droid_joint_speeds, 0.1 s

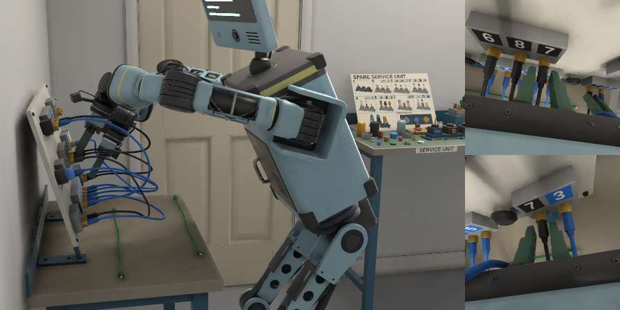R joints 130 43 -120 103 -111 45 -101, 608 -198 138, 51 18 -84, -6 -97 -24, 21. L joints 132 1 -103 69 -98 73 -110, 642 -38 259, 50 -1 -87, -2 -100 0, 21. Torso joints 417. Base. Camera 611 1815 674, -22 -95 -23, -97 22 1

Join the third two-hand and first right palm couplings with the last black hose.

[0.15, 0.21, 0.02, 0.40, -0.15, 0.18, 0.22, 0.74, 0.17, 0.15, 0.05, 0.46, 0.02, 0.13, 0.28, 0.74, 0.000, 0.000, 0.000, 0.00]
